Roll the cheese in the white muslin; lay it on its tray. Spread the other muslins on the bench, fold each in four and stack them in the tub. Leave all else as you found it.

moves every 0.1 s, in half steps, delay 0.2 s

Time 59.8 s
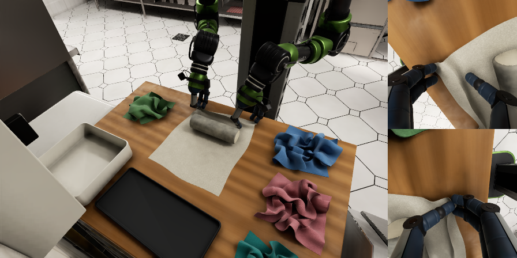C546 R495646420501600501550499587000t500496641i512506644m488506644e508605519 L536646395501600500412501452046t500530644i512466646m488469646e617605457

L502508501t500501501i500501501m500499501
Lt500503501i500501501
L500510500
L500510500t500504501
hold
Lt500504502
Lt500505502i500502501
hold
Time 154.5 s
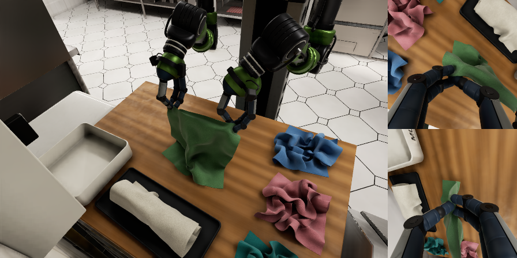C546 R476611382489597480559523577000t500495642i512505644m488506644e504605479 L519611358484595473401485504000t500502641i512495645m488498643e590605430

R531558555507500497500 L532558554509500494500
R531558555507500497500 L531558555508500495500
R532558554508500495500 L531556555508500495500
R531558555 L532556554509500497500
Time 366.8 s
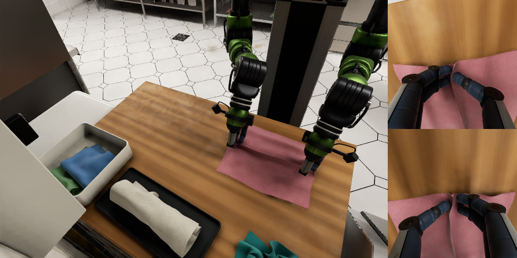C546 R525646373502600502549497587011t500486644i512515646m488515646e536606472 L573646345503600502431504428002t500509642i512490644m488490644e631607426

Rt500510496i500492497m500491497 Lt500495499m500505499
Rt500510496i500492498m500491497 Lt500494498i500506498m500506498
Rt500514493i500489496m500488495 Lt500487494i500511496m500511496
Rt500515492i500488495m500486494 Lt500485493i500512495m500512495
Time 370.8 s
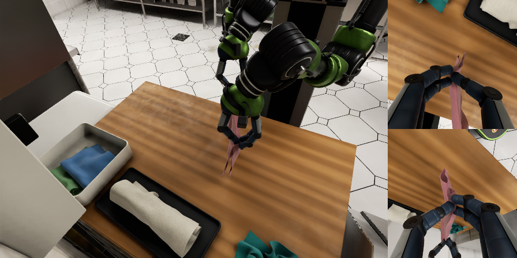C546 R523609398499593463599506513000t500495641i512506644m488506644e536607491 L519609343500599487403503525000t500506641i512493645m488493644e596593396

R513530513498530477500 L434530536499532494500
R499544513502526478500 L441542536498526496500
R488554516506522480500 L445552534498522496500
R482558517509518482500 L448558533498518496500
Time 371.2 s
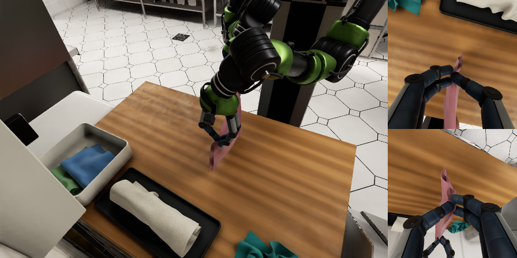C546 R527613399503592460600494494000t500495641i512506644m488506644e536606493 L508613348501599486410507543000t500506641i512493645m488493644e588589396

R477558521510516485500 L451558532499514497500
R474558522511516486500 L450558534499512497500
R468556524512514489500 L450558534499510497500
R463556528512514489500 L448556536500510496500
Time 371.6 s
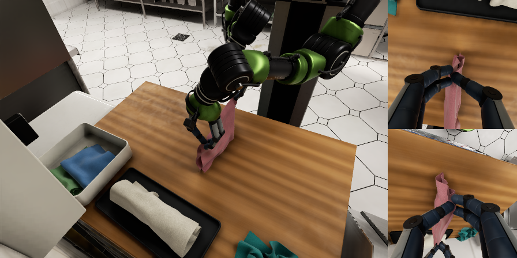C546 R524622402508593463597485483000t500495641i512506644m488506644e536606496 L499622353502599485415510551000t500506641i512493645m488493644e584587397

R456554531512512489500 L448554536500508496500
R453554532512512489500 L447554538502508497500
R451554532514512490500 L445552538501508498500
R450552534514512490500 L446552539503508499500
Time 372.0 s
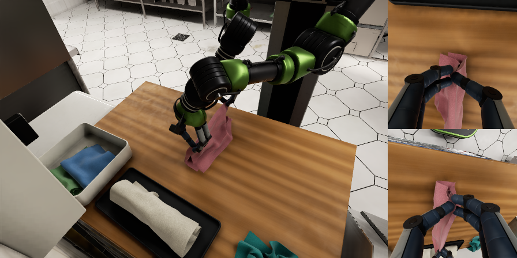C546 R518631406512594469595480475000t500495641i512506644m488506644e538606499 L491631358504599485418512556000t500506641i512493645m488493644e579583398

R450550534513512491500 L448548536503506499500
R452546534513510491500 L452544534503506499500
R461536527509508494500 L461536527
R470526521508506495500 L472526522
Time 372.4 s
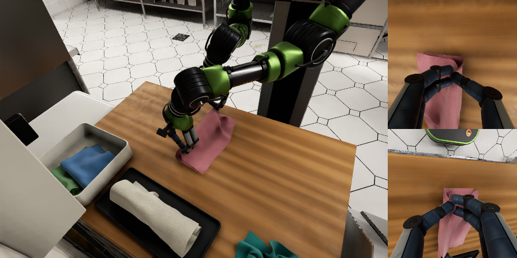C546 R510639411516595475592476468000t500495641i512506644m488506644e541606499 L482639364505599487420512559000t500506641i512493645m488493644e572578399

R482516513 L484516514
hold
R500502504
hold
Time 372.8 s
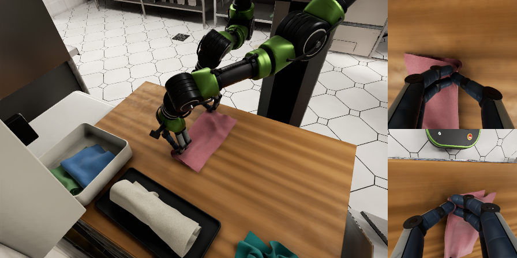C546 R505644414518596478590475464000t500495641i512506644m488506644e543606498 L477643367505599487421512560000t500506641i512493644m488493644e566572399

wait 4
R503498499
hold
hold
R509492497498502499500 L509492497500502500500
R514486493498504496500 L517486492501502498500
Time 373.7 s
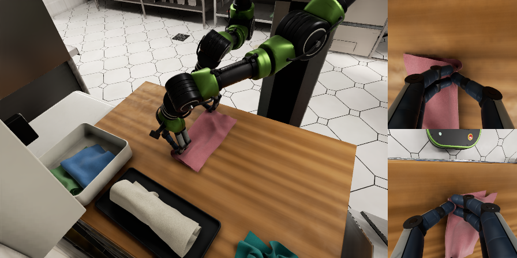C546 R505644415518596478590475464000t500495641i512506644m488506644e543606498 L477644367505599487421512560000t500506641i512493644m488493644e566571399

R526474486494506491500 L530476483502504497500
R532466480491508487500 L538466477500504496500
R540458475489508484500 L544456471500506493500
R544452471486506481500 L548450469498504492500
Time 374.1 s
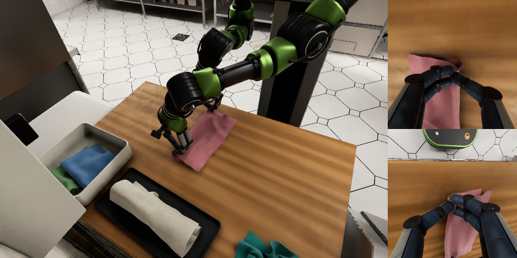C546 R507642413520595476588472462000t500495641i512506644m488506644e542606497 L479642365506599487422512561000t500506641i512493644m488493644e567573398

R547448471481504478500 L549446468499502490500
R546444470477502476500 L549444468498500489500
R543444470472502473500 L547440468494500487500
R544444469471502472500 L547442468494500484500
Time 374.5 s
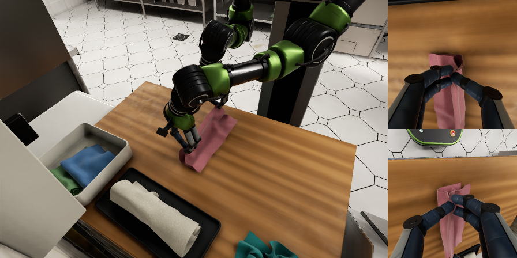C546 R514634409528591468584461462000t500495641i512506644m488506644e541606496 L486634361509599487424516563000t500506641i512493644m488493644e571576397

R547446468472502473500 L548444466492500483500
R550450466475502472500 L549450465492500483500
R552458467480502475500 L552456464492500483500
R552466467484502480500 L550464466492500483500
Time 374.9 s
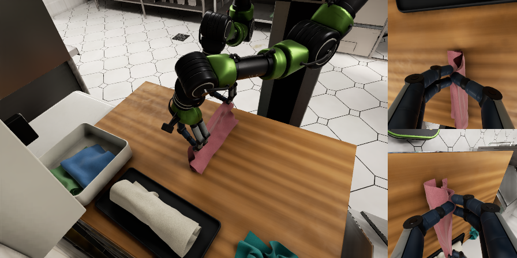C546 R521626403540580455576444468000t500495641i512506644m488506644e542606496 L493625355517597484425524562000t500506641i512493644m488493644e572577396

R544474471488502485500 L546472470493500486500
R536482478491502487500 L536480478493500488500
R523488486 L525488487
L513494494
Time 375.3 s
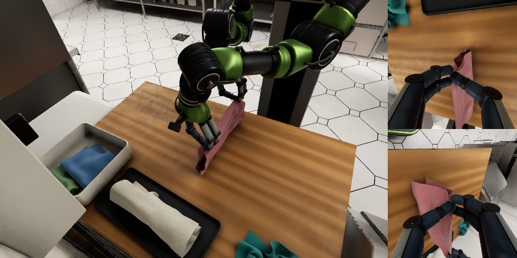C546 R528620398548571449569433472000t500495641i512506644m488506644e541606495 L501620350525595480428532561000t500506641i512493644m488493644e573576394

hold
hold
hold
hold
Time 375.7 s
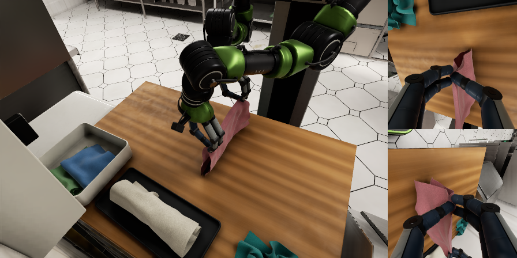C546 R530619397550569447567431473000t500495641i512506644m488506644e541606494 L503619349527594478428535561000t500506641i512493644m488493644e573577394

hold
hold
L504498500
hold
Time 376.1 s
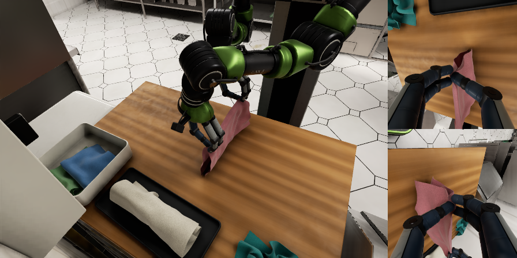C546 R530619397550569447567431473000t500495641i512506644m488506644e541606494 L503619349527594478429535561000t500506641i512493644m488493644e573577394

hold
hold
hold
hold
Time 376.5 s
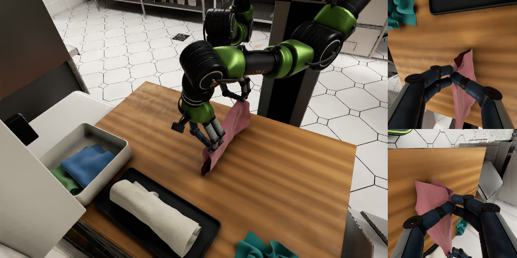C546 R530619397550569447567431473000t500495641i512506644m488506644e541606494 L503619349527594478429535561000t500506641i512493644m488493644e574577394

hold
hold
hold
hold
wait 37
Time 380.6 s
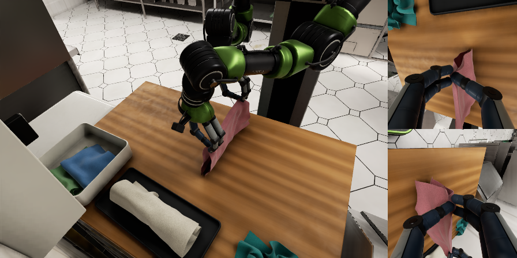C546 R530619397550569447567431473000t500495641i512506644m488506644e541606494 L503619349527594478429535561000t500506641i512493644m488493644e574577394

hold
hold
hold
hold
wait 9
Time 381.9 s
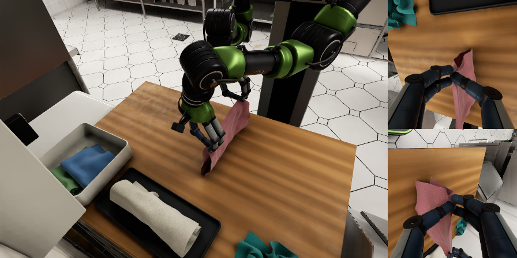C546 R530619397550569447567431473000t500495641i512506644m488506644e541606494 L503619349527594478429535561000t500506641i512493644m488493644e574577394

hold
hold
hold
hold
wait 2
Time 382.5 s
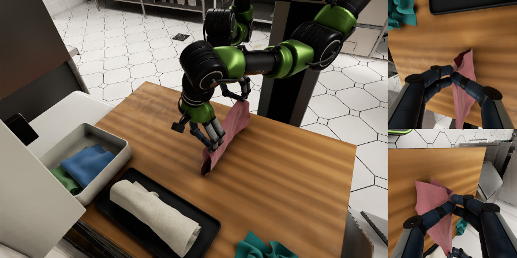C546 R530619397550569447567431473000t500495641i512506644m488506644e541606494 L503619349527594478429535561000t500506641i512493644m488493644e574577394

hold
hold
hold
hold
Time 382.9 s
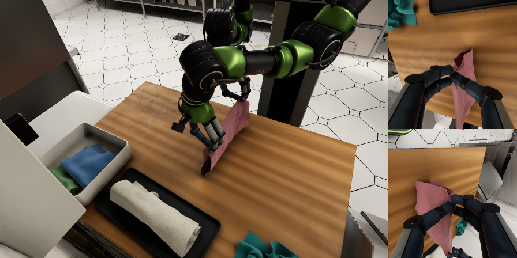C546 R530619397550569447567431473000t500495641i512506644m488506644e541606494 L503619349527594478429535561000t500506641i512493644m488493644e574577394

hold
hold
hold
hold
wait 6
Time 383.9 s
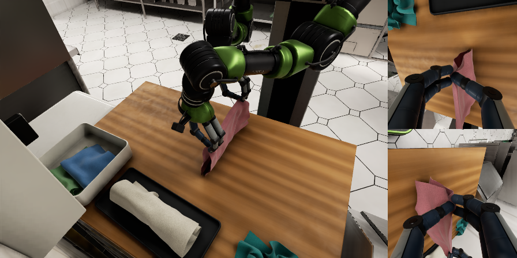C546 R530619397550569447567431473000t500495641i512506644m488506644e541606494 L503619349527594478429535561000t500506641i512493644m488493644e574577394

hold
hold
hold
hold
hold
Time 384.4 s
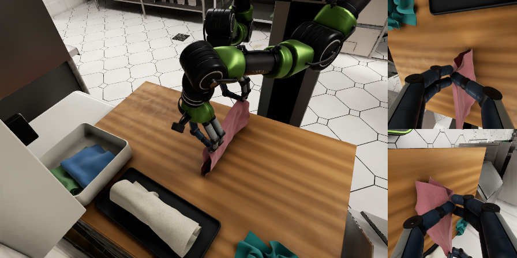C546 R530619397550569447567431473000t500495641i512506644m488506644e541606494 L503619349527594478429535561000t500506641i512493644m488493644e574577394

hold
hold
hold
hold
